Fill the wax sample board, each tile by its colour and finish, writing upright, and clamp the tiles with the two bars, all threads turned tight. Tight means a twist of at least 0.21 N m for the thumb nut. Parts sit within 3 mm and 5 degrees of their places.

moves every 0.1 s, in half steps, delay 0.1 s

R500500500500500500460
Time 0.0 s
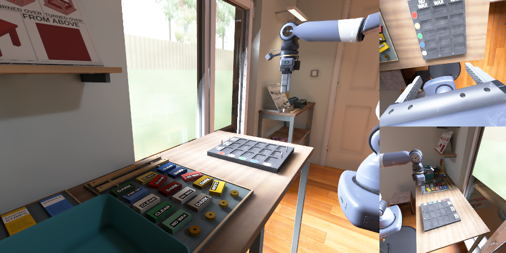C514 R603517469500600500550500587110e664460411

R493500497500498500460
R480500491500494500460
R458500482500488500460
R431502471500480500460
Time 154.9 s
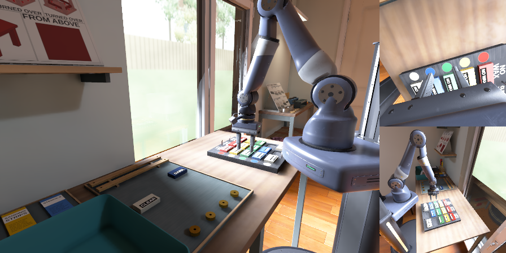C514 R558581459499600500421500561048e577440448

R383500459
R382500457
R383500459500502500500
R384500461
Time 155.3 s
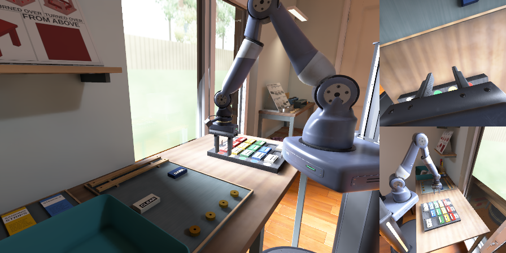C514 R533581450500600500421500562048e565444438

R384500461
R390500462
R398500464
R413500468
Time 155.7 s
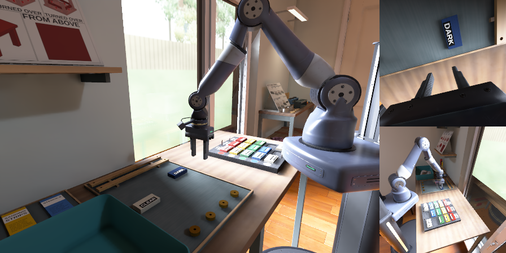C514 R508581442500600500422500562048e554450431

R426506474499502503500
R439514480
R453522483
R466526488500500500500
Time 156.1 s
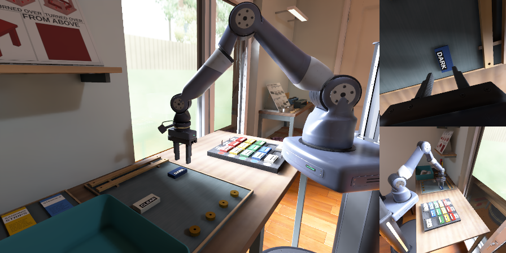C514 R491584436500600500422500563048e545460426

R480522494
R491516497
R499508498
R500502500
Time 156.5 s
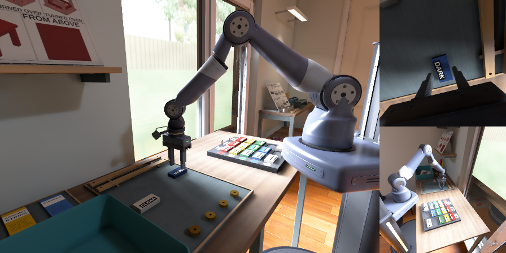C514 R488588435500600500422500563048e542464426

R501500502
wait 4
R503498501
R506498501
hold
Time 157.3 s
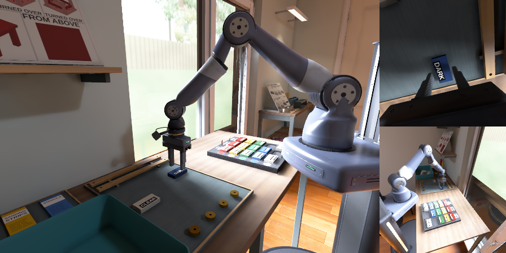C514 R488588435500600500422500563048e542464426

hold
hold
R502508499
R502516499
R503520501
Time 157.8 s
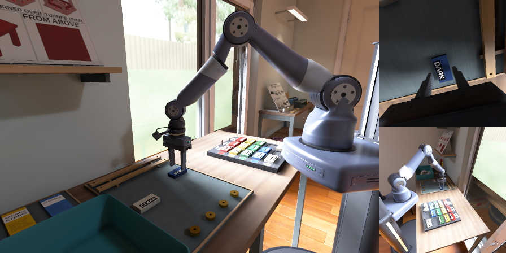C514 R488589435500600500422500563048e542464426

R501520502
R501514502
R502508499
hold
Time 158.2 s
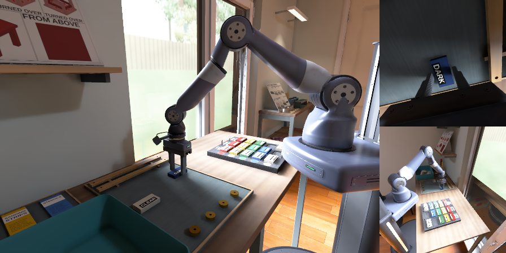C514 R488593435500600500422500563048e540467426

hold
R501498502500500500482
hold
hold
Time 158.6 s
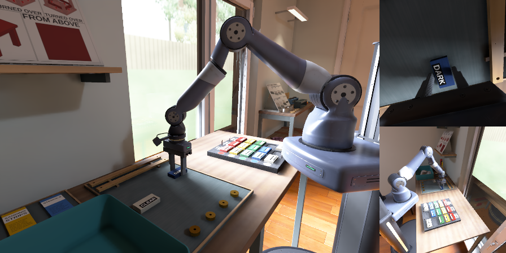C514 R488594435500600500422500563042e540468426

hold
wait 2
R503490501
R506478501
R517460508
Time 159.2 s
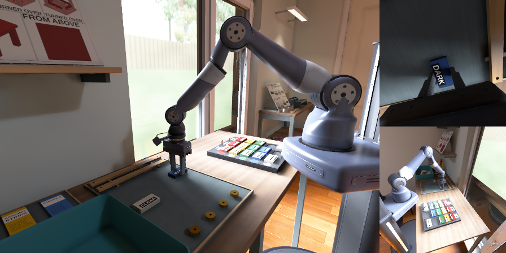C514 R488593435500600500422500563039e540467426

R534446519
R561444535
R583452547
R601468556
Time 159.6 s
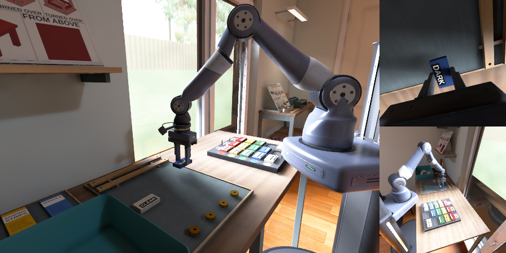C514 R496583439500600500422500563039e547457428

R609484561
R612494563
R612498563
R611498561500498500500
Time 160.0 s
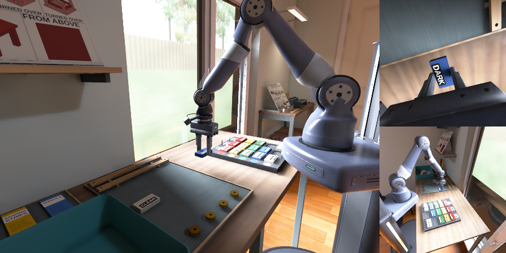C514 R518579452500600500422500563039e559447436

R611498561
R612500563
R612500563
R612500563
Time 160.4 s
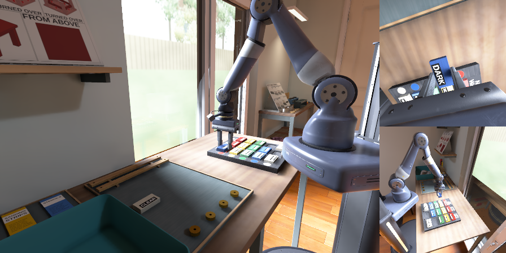C514 R542578466499600499422500562039e571442446

R610500562502498499500
R610500562
R610500562
R610500562
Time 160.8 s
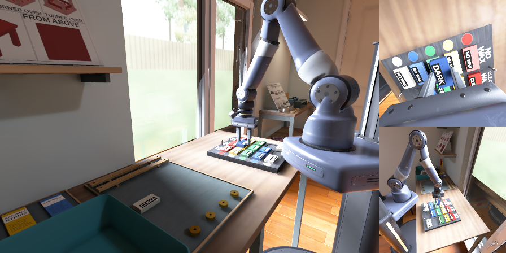C514 R567578480499600500421499562039e585440456

R607500562
R599500557
R590502551501498497500
R573510543
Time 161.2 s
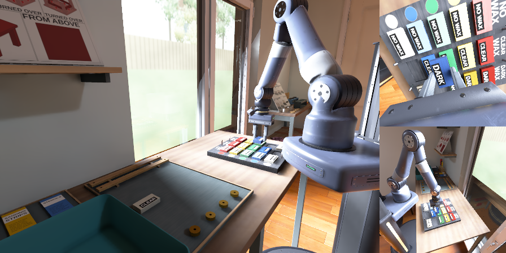C514 R592579494499600500421499561039e603441466

R563520538
R547530529
R535532520
R520526513
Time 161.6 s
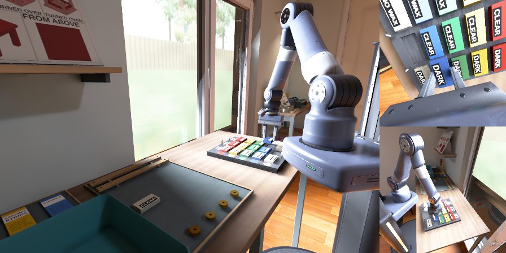C514 R604583501499600500421500561039e609444472

R509518506
R504510502
R502504499
R499500498
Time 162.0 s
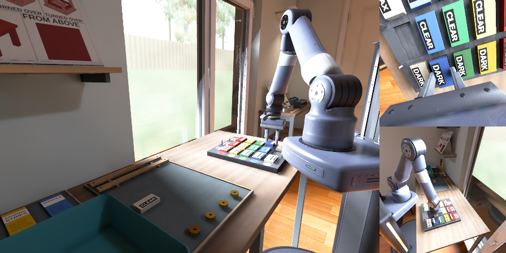C514 R607587502500600500421500561039e610448476

hold
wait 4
R497500499
hold
R499500498
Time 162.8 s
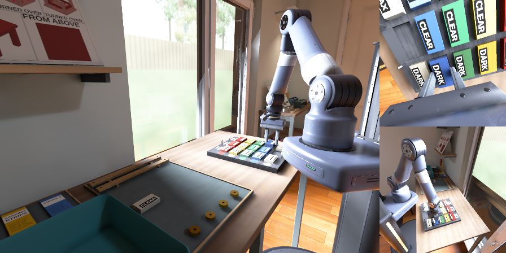C514 R607587502500600500421500561039e610448476

hold
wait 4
R500504500
R500508500
R500508500
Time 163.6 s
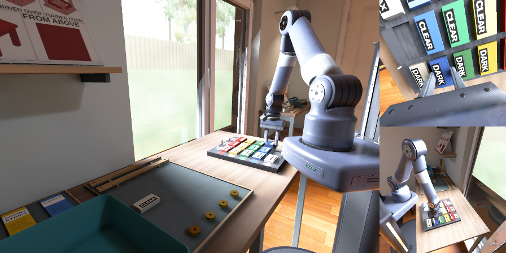C514 R607588502500600500421500561039e610449477

R502504499
R501504497
R499506498
R499506498
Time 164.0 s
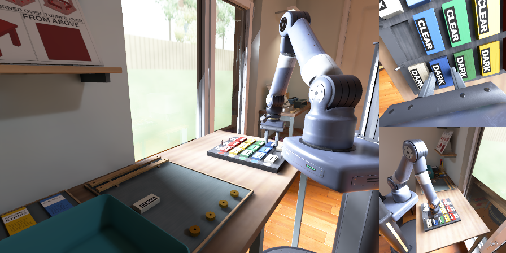C514 R607589502500600500421500561039e610450477

R500506500
hold
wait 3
R499500498500500500510
R499500498500500500506
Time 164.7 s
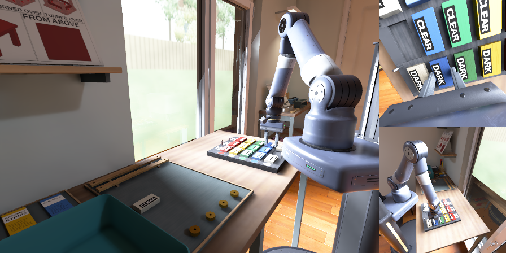C514 R607590502500600500421500561039e610451478

hold
R500500500
hold
hold
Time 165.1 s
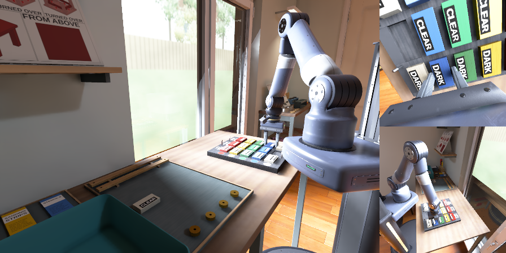C514 R607591502500600500421500561045e610451478

hold
R499492498
R498480497
R487466487
R471458474500500500503
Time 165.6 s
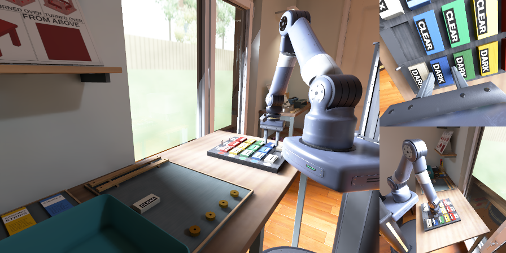C514 R606588502500600500421500561045e610449477

R447464456
R429476439
R412488426
R404496419
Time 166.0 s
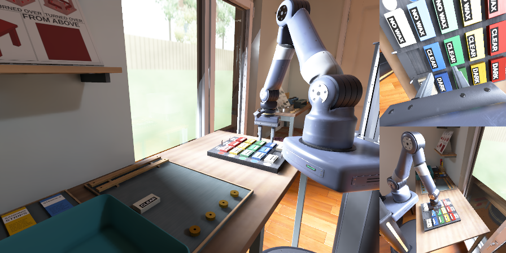C514 R594581491500600500421500561048e603442467

R398500413
R402500416
R400500415
R400500415499502503500
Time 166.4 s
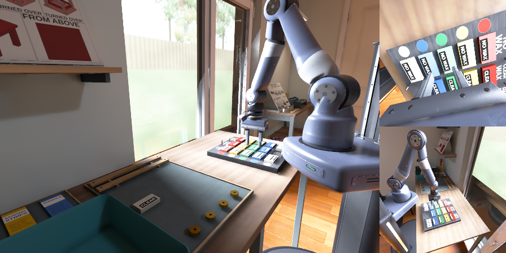C514 R572581473501600500421500561048e587440457

R398500413
R401500417
R398500413
R400500415
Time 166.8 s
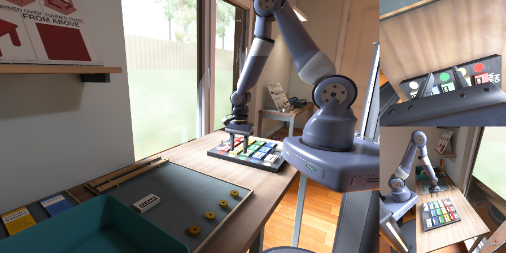C514 R548581452500600501421499562048e569441440

R401500417
R401500417498502501500
R398500416
R399500418
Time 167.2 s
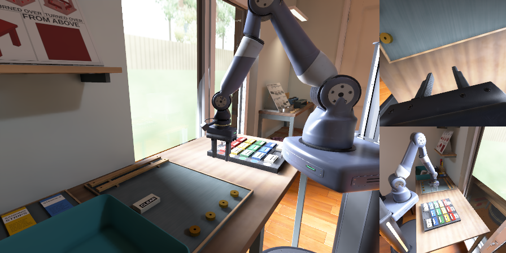C514 R526581434500600501422500562048e560444426

R398500416
R401500417
R401498417
R400498415
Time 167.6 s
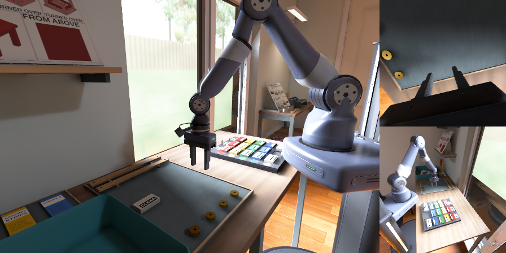C514 R507581417500600500422500562048e553449417

R402500418
R406500421500502500500
R411498425
R421500434
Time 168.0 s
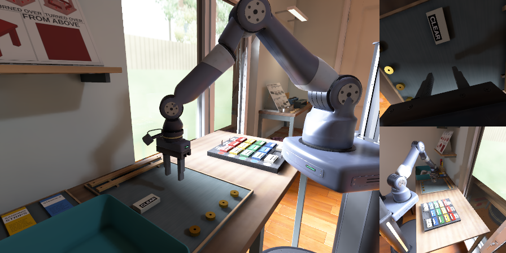C514 R486581399501600501422500563048e544459407

R434504445
R443510453
R458520465
R468528473
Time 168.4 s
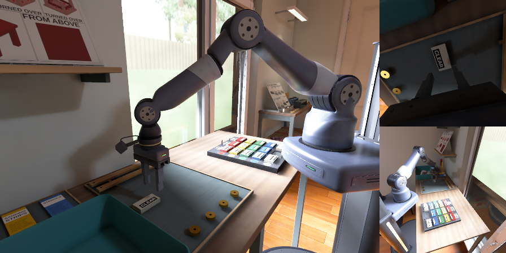C514 R471583387501600501422500563048e538471400

R480526484
R491518494
R499508498
R500502500
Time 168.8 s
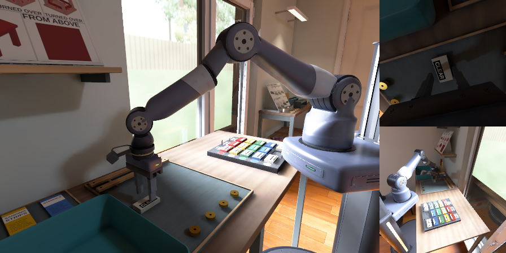C514 R468588384500600500422500563048e535478397

hold
R501500502
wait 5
R504498502
hold
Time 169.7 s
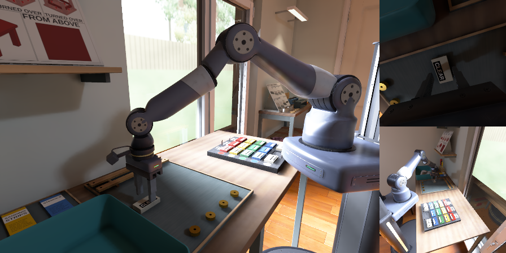C514 R467588384500600500422500563048e534479397

hold
hold
R501506502
R504516502
R504520502
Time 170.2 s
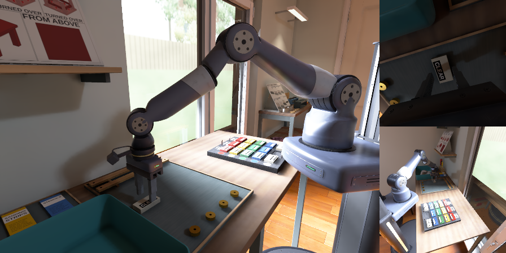C514 R468589384500600500422500563048e534479397

R501520502
R501514502
R501508502
hold
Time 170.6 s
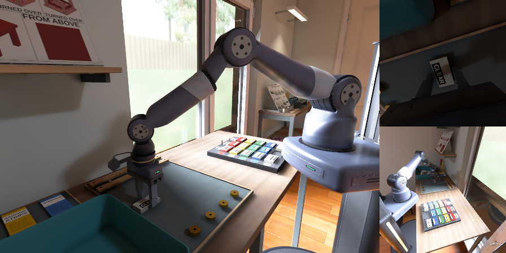C514 R468593384500600500422500563048e533482397

hold
R503498501498500501482
hold
hold
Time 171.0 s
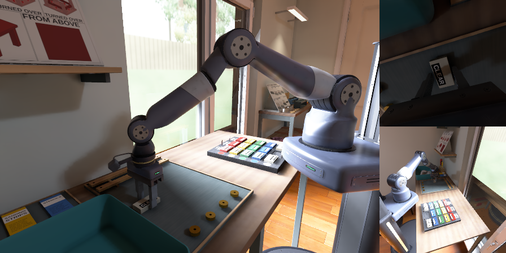C514 R468594384500600500422500563048e533482397

hold
hold
hold
R501488502
R503478505
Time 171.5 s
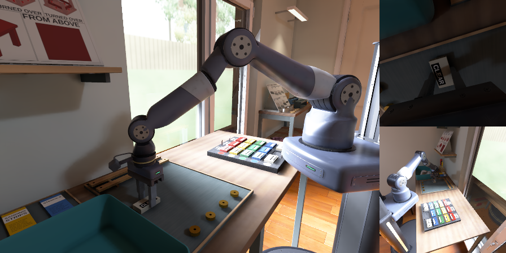C514 R468593384500600500422500563039e533482397

R513458516
R526446533
R544442557
R561452575
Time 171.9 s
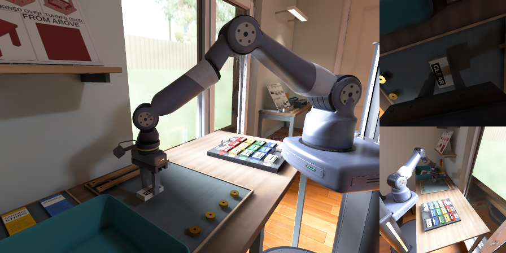C514 R472584389499600500422500563039e536474400

R575468590
R583486594
R590494594
R595498591502498499500
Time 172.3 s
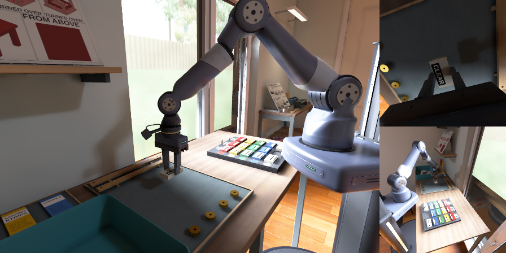C514 R488579409499600499422500563039e545459410

R599498591
R602498587
R600498581
R602500577
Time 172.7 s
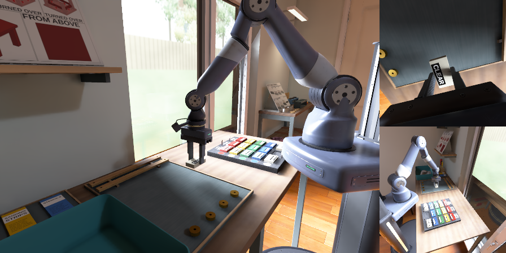C514 R509578428499600500422500562039e554449421

R606500575
R608498571
R611498569
R613500567
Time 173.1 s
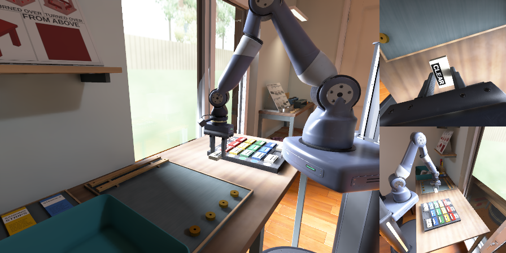C514 R532578444499600500422499562039e563443431

R611500561501498497500
R615500559
R616500558
R618498557
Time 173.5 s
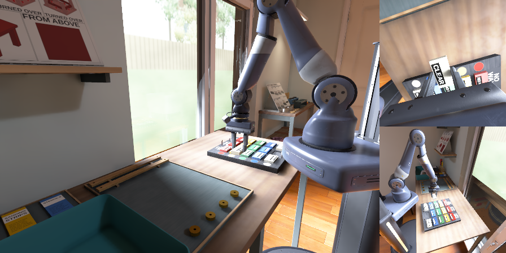C514 R557578458500600500421500562039e575439442

R616500551
R616500546500498500500
R611500542
R599502538
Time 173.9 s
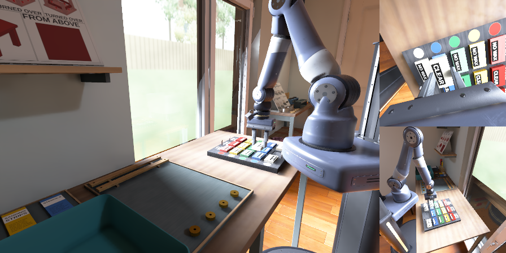C514 R585578470499600499421499561039e594437456

R582510530
R571520525
R554530520
R539534515
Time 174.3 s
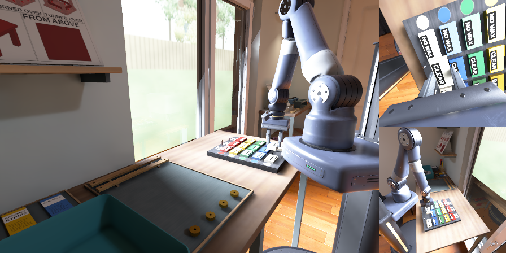C514 R600581475499600500421500561039e603438462

R524528511
R510518505
R504510502
R500506500
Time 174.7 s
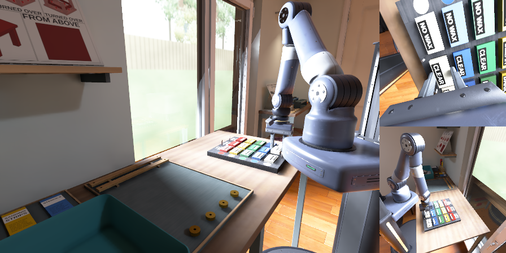C514 R604587476500600500421500561039e606443470

R500502500
hold
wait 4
R498500497
hold
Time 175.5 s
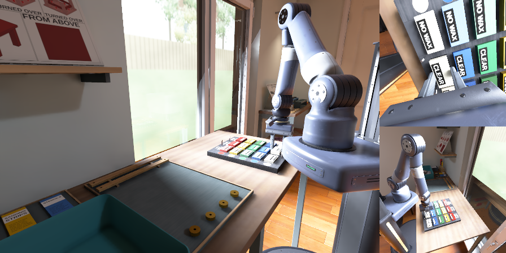C514 R605587477500600500421500561039e606444471

hold
hold
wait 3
R500504500
R501508502
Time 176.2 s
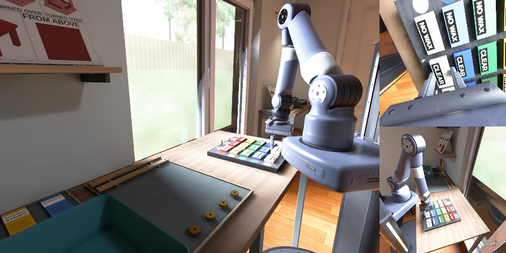C514 R604587476500600500421500561039e606444471

R501508502
R500506500502500499500
R500506500
R500506500
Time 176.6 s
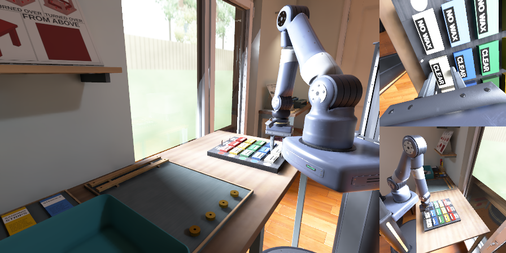C514 R604589477500600500421500561039e605446473

R500506500
R499504498
R499502498
hold
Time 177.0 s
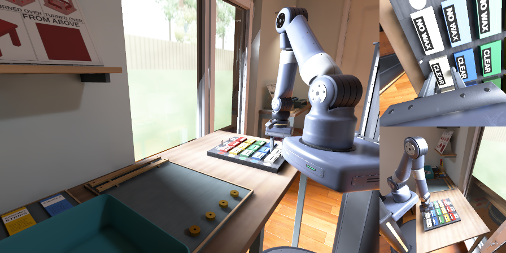C514 R604590477500600500421500561039e605447474

hold
R500500500500500500510
R500500500500500500506
hold
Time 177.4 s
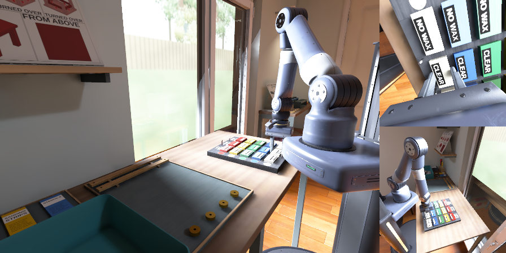C514 R604590477500600500421500561044e605447474

hold
hold
hold
R500492500
R499482498
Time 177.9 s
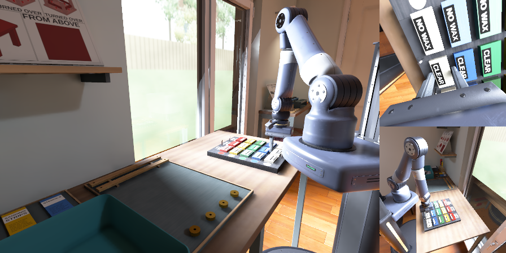C514 R604590477500600500421500561045e605447474

R496468498
R489458498
R468464492
R442476488
